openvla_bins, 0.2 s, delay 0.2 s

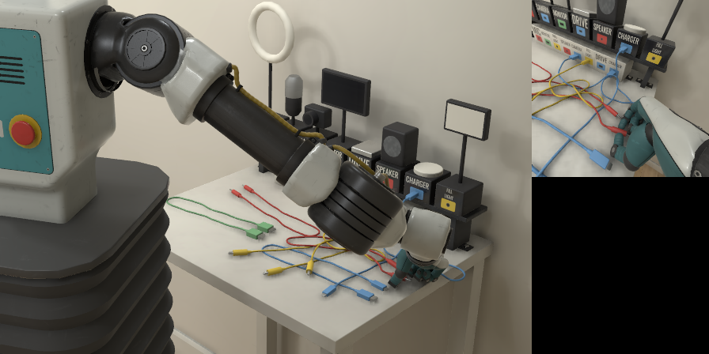R 249 193 1569, -33 74 59, 59 -33 74, 2, tips 18 32 106, 19 55 108, 6 44 74, -10 40 66, -22 39 59. Base. Camera 809, 1 -91 -41

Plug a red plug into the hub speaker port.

128 128 128 128 128 128 0 129 133 125 129 123 125 128 128 127 128 128 127 128 129 127 128 128 128
